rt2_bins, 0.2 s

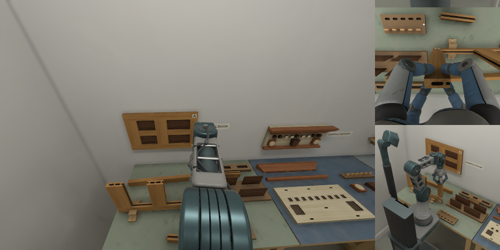R 399 79 270, 0 0 -100, 71 71 0, 28, tips 0 -22 155, 22 0 156, 0 25 156, -25 0 156. Base. Camera 29 159 784, 85 -5 -52, -5 -100 0

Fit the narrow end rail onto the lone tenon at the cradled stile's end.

0 128 128 124 128 128 128 234 128 128 128 128 128 128 128 128 128 128 128 128 128 128 128
